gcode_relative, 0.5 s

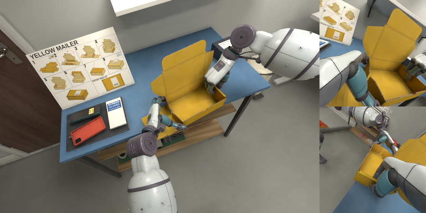R 754 -128 824, 1 -9 -100, -10 99 -9, 0, tips 22 49 151, 24 72 153, 9 56 79. L 726 92 816, 14 -81 -57, -99 -14 -4, 119, tips 21 30 142, 29 -146 143, 6 -147 143. Base. Camera 377 206 1426, 55 -8 -83, -33 -94 -12

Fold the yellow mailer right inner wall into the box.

T1 G91 G1 X0.3 Y-1.8 Z1.9 A10.8 B1.0 C0.0 S0.0
T2 M100 (thumb) 0.1 0.0 1.0
